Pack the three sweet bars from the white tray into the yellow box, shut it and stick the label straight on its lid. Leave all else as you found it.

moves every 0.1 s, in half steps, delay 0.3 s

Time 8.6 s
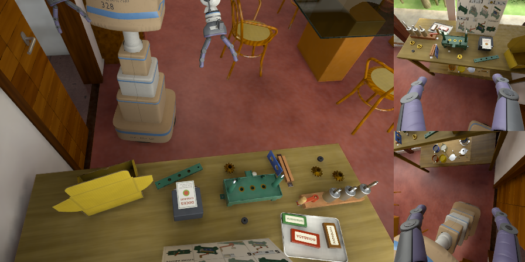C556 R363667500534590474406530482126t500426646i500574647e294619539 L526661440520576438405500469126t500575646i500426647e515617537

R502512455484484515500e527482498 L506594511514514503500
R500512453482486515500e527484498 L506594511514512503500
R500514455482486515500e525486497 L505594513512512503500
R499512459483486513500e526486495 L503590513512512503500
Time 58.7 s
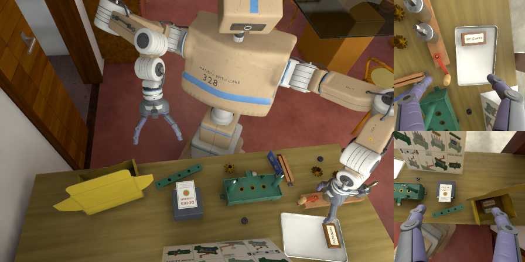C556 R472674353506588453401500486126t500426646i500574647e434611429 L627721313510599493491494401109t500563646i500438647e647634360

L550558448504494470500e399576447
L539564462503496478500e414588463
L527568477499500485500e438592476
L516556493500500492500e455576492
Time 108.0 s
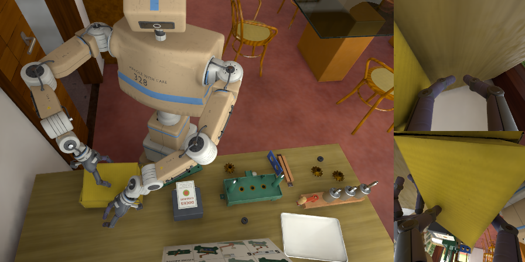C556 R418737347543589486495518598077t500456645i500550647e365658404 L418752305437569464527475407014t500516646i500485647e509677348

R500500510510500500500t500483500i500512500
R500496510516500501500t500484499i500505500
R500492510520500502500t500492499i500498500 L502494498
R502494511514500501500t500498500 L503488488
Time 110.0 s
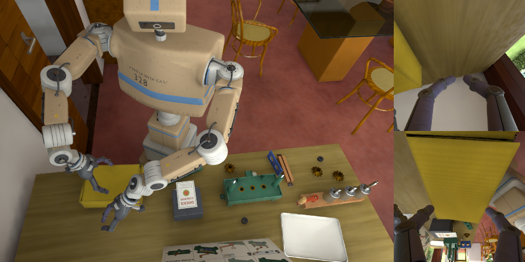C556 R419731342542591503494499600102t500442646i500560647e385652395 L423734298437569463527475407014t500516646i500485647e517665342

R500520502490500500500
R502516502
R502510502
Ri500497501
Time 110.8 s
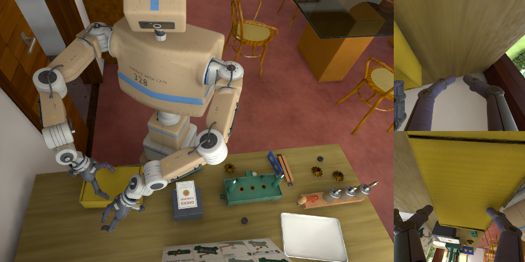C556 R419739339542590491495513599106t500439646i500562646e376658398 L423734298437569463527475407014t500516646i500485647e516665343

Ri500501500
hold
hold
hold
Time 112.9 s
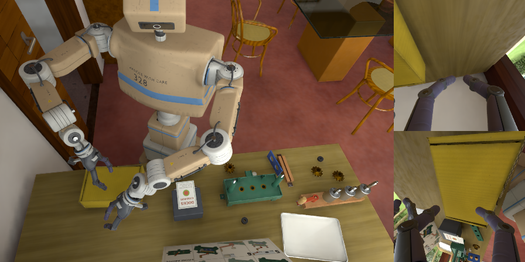C556 R419729342532590471501530595067t500454646i500538647e364655405 L427729299438571468526480406014t500516646i500485647e521661341

R503492515472514516500t500512500i500494500 L527468508511502496500
R502492517472514516500t500512500i500496500 L525470509509502498500
R503494515474512515500t500504499i500492498 L521476507506502499500
R503494513477512513500t500502500i500498500 L517480508506502499500
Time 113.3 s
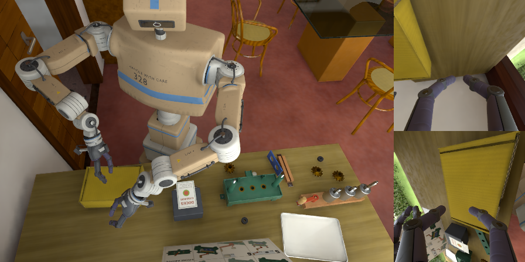C556 R419727344519585450507549587041t500467646i500524647e361655407 L433723301438574475523487404014t500516646i500485647e526655340

R504496511481510512500t500504499i500494498 L511484505506502499500
R503496507488506508500t500511497i500487495 L507488504
R501496504493504505500t500500501i500501500 L505492503
Rt500499501i500506502 L501496504500500498500
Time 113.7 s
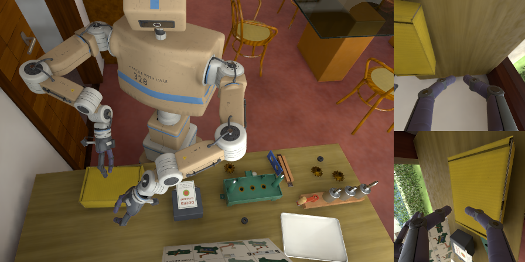C556 R419726346504575434508566575025t500476646i500518646e366656404 L438718302439576480522492403014t500516646i500485647e530651340

hold
hold
B500500501
B497504504
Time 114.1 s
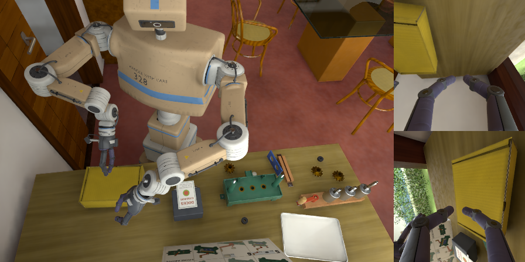C556 R419725347500571429508571570018t500480646i500515645e370656401 L439717303439577481521494403014t500516646i500485647e530650340

B492513511
R505496505 B486523519
B480532527
L510496502 B475539534
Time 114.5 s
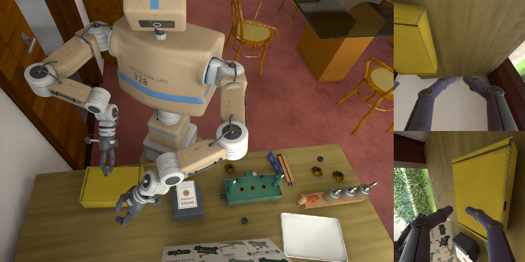C556 R420726346500571429508571570023t500480646i500519647e371656401 L439717303439577481522494403014t500516646i500485647e531650341

B471544539
B469547541
B469548541
B471544538
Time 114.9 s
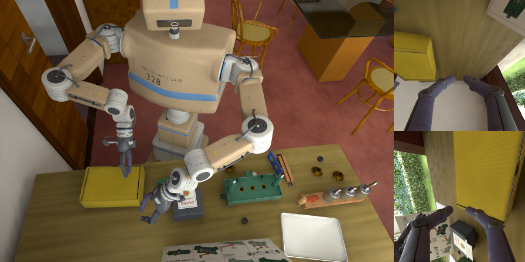C556 R442725346505571429502571571023t500480646i500519647e389656396 L465717303441577477529493405014t500516646i500485647e554650348

B473540535
B478533529
B485525521
B492514511
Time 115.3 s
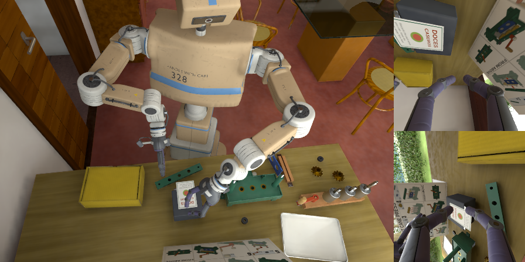C556 R477725348513571430494571571023t500480646i500519647e418656392 L505717309444577470540494409014t500516646i500485647e587650363

hold
hold
hold
hold
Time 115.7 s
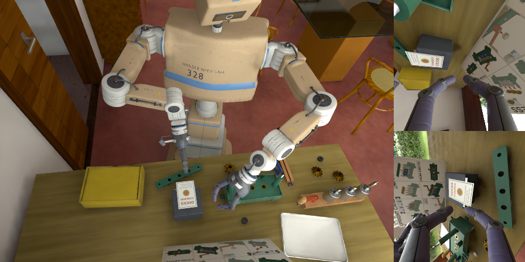C556 R496725351517571431489571570023t500480646i500519647e433656391 L527717314446577466546494411014t500516646i500485647e604650373

hold
hold
hold
hold
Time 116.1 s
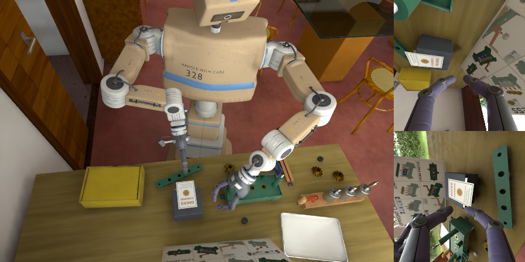C556 R496726351518571432489571570023t500480646i500519647e434656391 L526717314446577466546494411014t500516646i500485647e605650374

R498508508496502501500
R497520516494504501500e518510494
R493536523489506504500
R490550526485506505500
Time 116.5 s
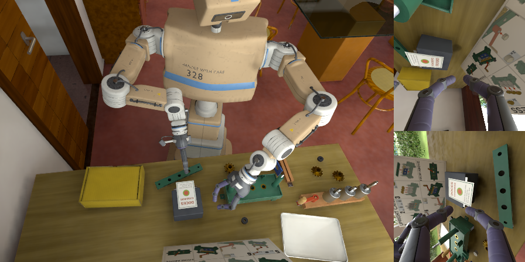C556 R496725351518571431489571570023t500480646i500519647e434656391 L526717314446577466546494411014t500516646i500485647e605650374

R494556519485506503500
R496558507489504502500
R500544500
R499526496498502502500
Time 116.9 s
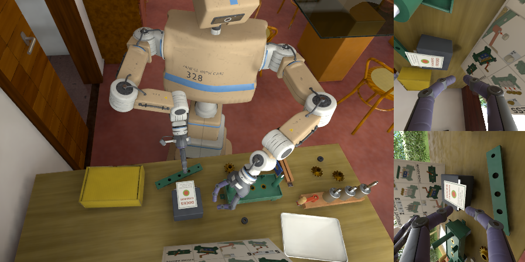C556 R495733354514565426490576565023t500480646i500519647e441661390 L526717314446577466546494411014t500516646i500485647e605651374

R501510496
R502500502
hold
hold
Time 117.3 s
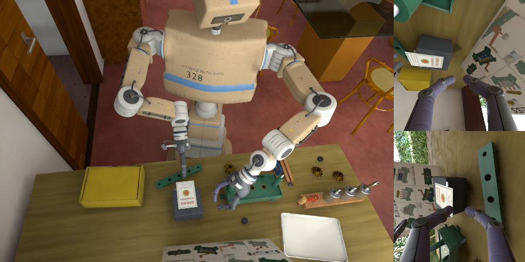C556 R494743354511562422491579561023t500480646i500519647e443669391 L526717314446577466546494411014t500516646i500485647e605651374

hold
hold
hold
R499494504
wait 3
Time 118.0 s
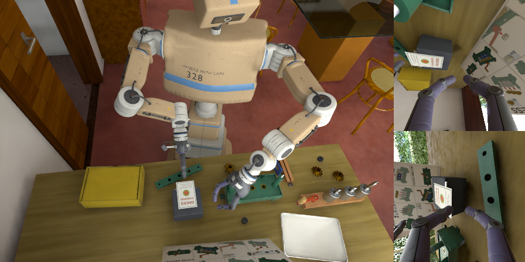C556 R494744354511562422491579561023t500480646i500519647e443669391 L526717314446577466546494411014t500516646i500485647e605651374

R500496490
R501496476
R503496468
R503496468
R504496474
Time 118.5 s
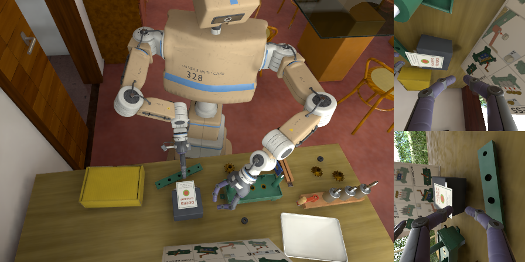C556 R494744352511562422491579561023t500480646i500519647e443668390 L526717314446577466546494411014t500516646i500485647e605651374

R504494480
R502496490
R500496500
hold
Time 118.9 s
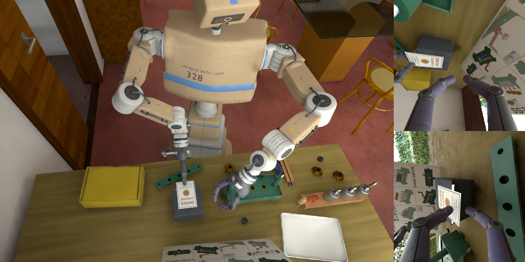C556 R495744345511562422491579561023t500480646i500519647e443663390 L526717314446577466546494411014t500516646i500485647e605651374

hold
Rt500504500i500495500
hold
Rt500504500i500495500
Rt500504500i500495500
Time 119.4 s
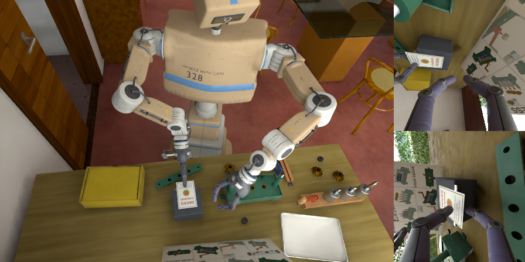C556 R495744344511562422491579561023t500480646i500519647e443662390 L526717314446577466546494411014t500516646i500485647e605651374

Rt500504500i500495500
Rt500504500i500495500
Rt500504500i500495500
Rt500504500i500495500
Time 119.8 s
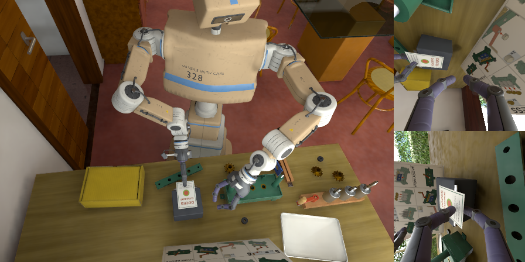C556 R495744344511562422491579561011t500486646i500513647e443662390 L526717314446577466546494411014t500516646i500485647e605651374

Rt500504500i500495500
Rt500502500
Rt500503498i500494497
Rt500507496i500488493
R500494502t500510495i500484491
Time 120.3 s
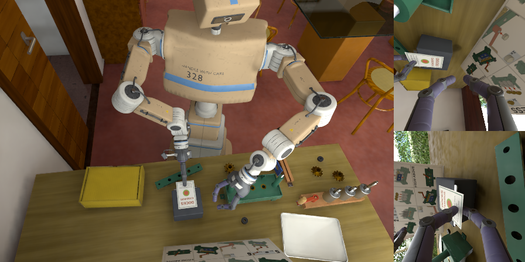C556 R495744344511562422491579561001t500490646i500508647e443662390 L526717314446577466546494411014t500516646i500485647e605651374

R500482502i500486493
R499466504t500510496i500487494
R499448506e495470497
R499428506i500489495e496458499
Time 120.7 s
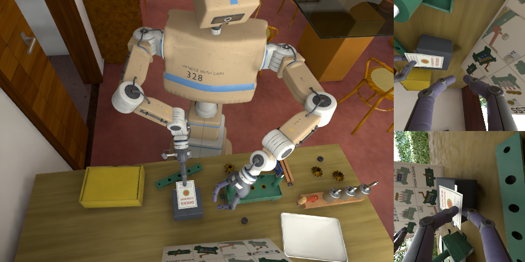C556 R495743343511562422491579561000t500491645i500505646e443662390 L526717314446577466546494411014t500516646i500485647e605651374

R500418502t500510495e495454503
R500416502e498450502
R500432502e499456504
R502454502e499468506
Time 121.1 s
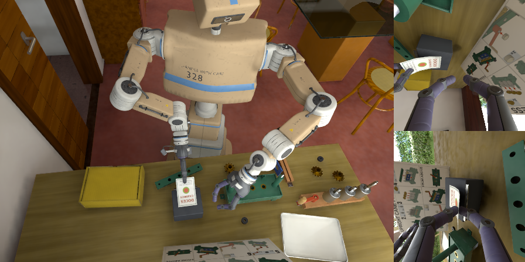C556 R495733344512562422491579561000t500492645i500504645e442656390 L526717314446577466546494411014t500516646i500485647e605651374

R501474504
hold
hold
hold
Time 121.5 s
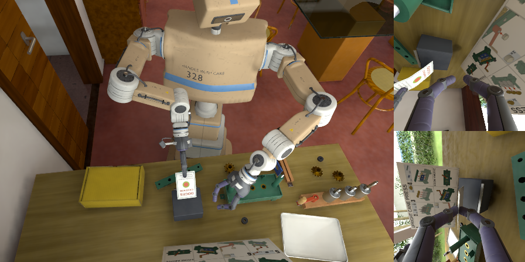C556 R495720343512562422491579561000t500492645i500504645e442647390 L526717314446577466546494411014t500516646i500485647e605651374

hold
hold
R500500502
hold
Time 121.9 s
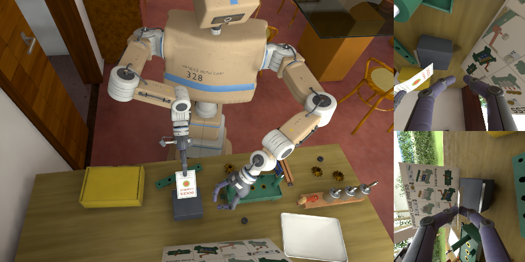C556 R495718344511562422491579561000t500492645i500504645e442646390 L526717314446577466546494411014t500516646i500485647e605651374

hold
hold
R502494502500496500500 L499498512501500496500
R507490497500492500500 L499502524504500493500
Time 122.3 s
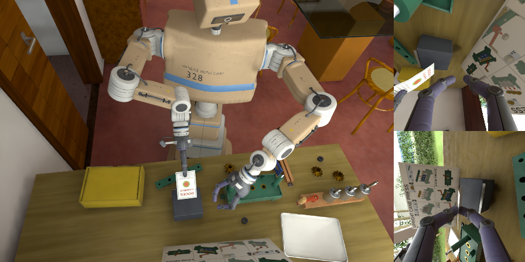C556 R495719343511562422491579561000t500492645i500504645e442646390 L526717314446577466546494411014t500516646i500485647e605651374

R512484492498484500500 L497506540508500490500
R517480487498480498500 L497508553511502486500
R519478486498478498500 L497510559512502484500
R520478484498476500500 L498510557510502484500
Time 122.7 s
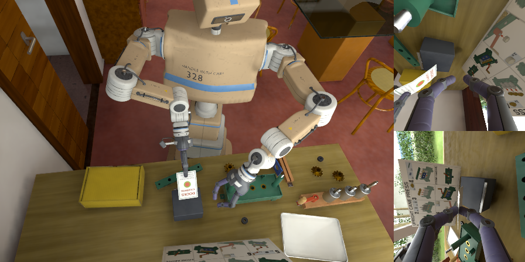C556 R497718342514562423488579561000t500492645i500504645e441646391 L526718317449579468546494411014t500516646i500485647e605650374

R515482487498480500500 L500506545509500486500
R510486494500488500500 L499504531506500491500
R504492499500494500500 L500500518503500495500
hold
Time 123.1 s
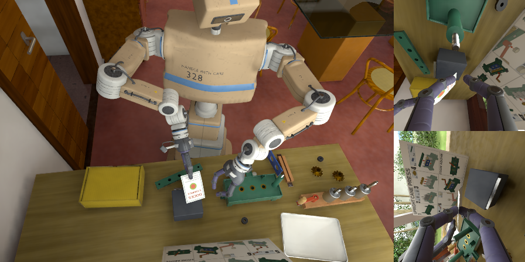C556 R501714339527561425479579557000t500492645i500504645e433645392 L526720328457587474544495411014t500516646i500485647e603648374

hold
Rt500511495i500490496 L500498502
hold
hold
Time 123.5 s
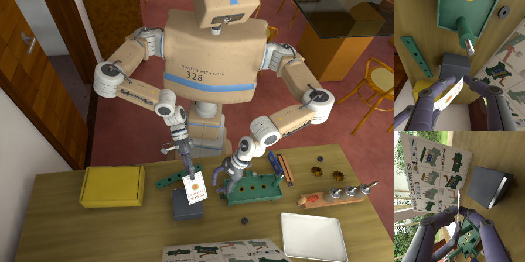C556 R502713338529561426477579556000t500492645i500504645e430645393 L526721331460589476545496411014t500516646i500485647e601647373

B501498496
B505490485
B510479469
B514468453
B517460441
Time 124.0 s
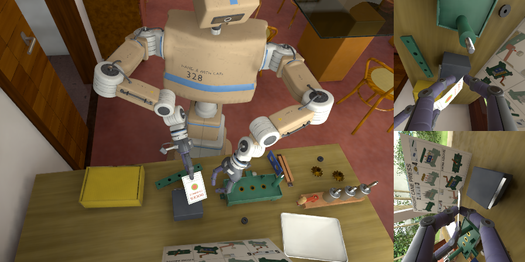C556 R500713338529561426477579556000t500492645i500504646e430645393 L525721331460589477544496410014t500516646i500485647e600647373

B519455433
B520453430
B520455432
B517461441
